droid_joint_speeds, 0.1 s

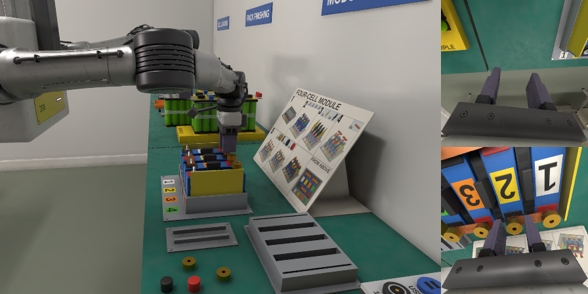R joints 97 20 -106 86 99 -77 -117, 565 -58 882, -1 0 -100, -2 100 0, 33. L joints 107 47 -98 116 102 -89 56, 460 200 990, 0 0 -100, -20 -98 0, 46. Torso joints 229. Base. Camera 413 -902 1164, 15 94 -32, 99 -15 2

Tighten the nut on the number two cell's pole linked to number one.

[-0.07, 0.00, 0.10, -0.02, -0.08, -0.09, -2.04, 0.64, -0.01, 0.00, 0.00, 0.00, -0.01, 0.00, 0.00, 0.51, 0.005, 0.000, 0.000, 0.00]
